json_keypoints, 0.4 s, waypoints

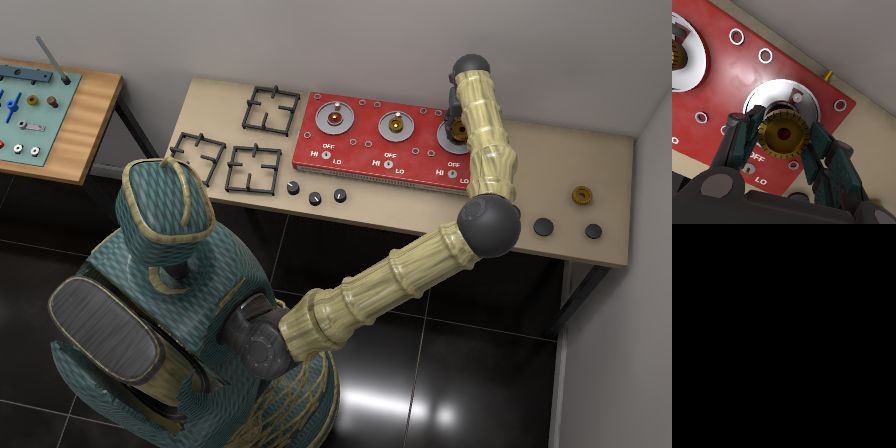R 819 -192 926, 0 -1 -100, 67 -74 0, 58. Base. Camera -60 -636 2482, 27 31 -91, 63 -77 -8
{"arm": {"points": [819.1, -191.2, 1046.0, 792.3, -163.4, 925.8, 845.0, -221.4, 926.2]}, "base": [0.0, 0.0, 0.000]}

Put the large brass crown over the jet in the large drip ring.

{"arm": {"points": [819.3, -185.1, 1043.8, 794.4, -159.1, 923.7, 843.4, -212.9, 924.0]}}
